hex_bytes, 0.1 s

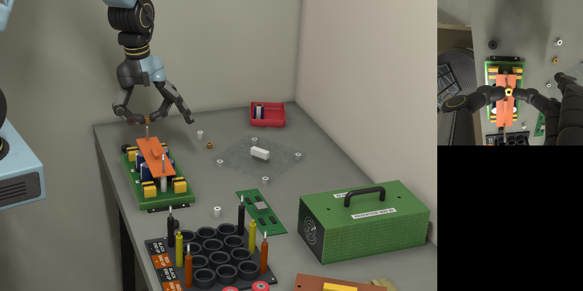R -158 796 1617, 11 99 3, 94 -12 31, 11, tips 0 -21 158, 30 97 175, 0 13 160, -30 96 175. Base. Camera 922, 1 47 88, 100 -2 0

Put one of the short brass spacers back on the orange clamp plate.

8007F8824800800800FFF800800800800800800800800800800800800800800800
